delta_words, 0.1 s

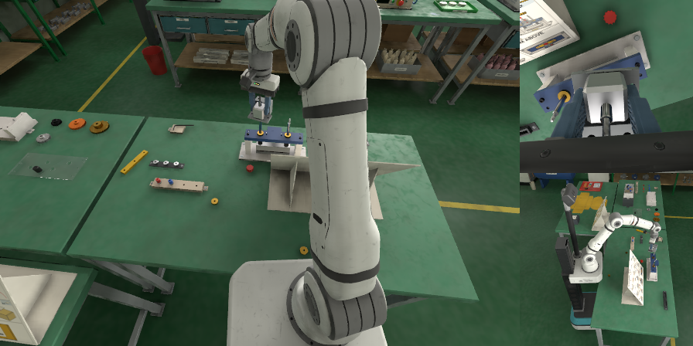R 0 492 637, -1 100 -1, -92 0 38, 40. Base. Head -2 53. Camera 764, 0 80 60, 100 0 0

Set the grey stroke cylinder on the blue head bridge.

R right 41 down 17 away 25 tipaway 1 ccw 12 close 10 B500500500 E501500
